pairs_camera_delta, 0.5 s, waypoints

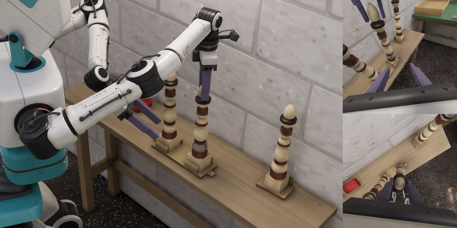R 105 -71 1682, -2 81 59, 8 59 -81, 45. L -52 45 1711, 70 61 37, -8 59 -81, 72. Base. Camera 1256, 2 -81 -59

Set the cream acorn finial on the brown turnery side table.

R: position x=+0 y=+0 z=+1 rotation rx=-0.5 ry=+22.7 rz=+16.2 grip=-24 | L: position x=+0 y=+0 z=+0
